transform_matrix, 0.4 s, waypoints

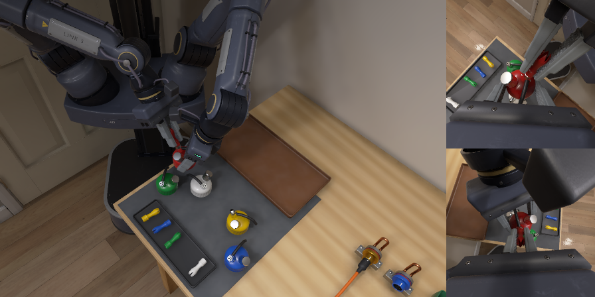R 414 132 178, 38 35 -86, 77 -64 7, 15. L 439 159 135, -12 -40 -91, -96 29 0, 59. Camera 953 160 855, -59 11 -80, 10 99 6
right matrix: 0.521 0.766 0.377 0.414 0.683 -0.639 0.354 0.132 0.512 0.073 -0.856 0.178; gripper: 0.015
left matrix: -0.260 -0.958 -0.123 0.439 -0.869 0.287 -0.403 0.159 0.421 0.002 -0.907 0.135; gripper: 0.059

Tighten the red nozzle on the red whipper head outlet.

right matrix: 0.922 0.043 0.384 0.414 -0.104 -0.930 0.353 0.132 0.372 -0.366 -0.853 0.178; gripper: 0.010
left matrix: -0.260 -0.958 -0.123 0.439 -0.868 0.288 -0.405 0.159 0.423 0.001 -0.906 0.136; gripper: 0.049
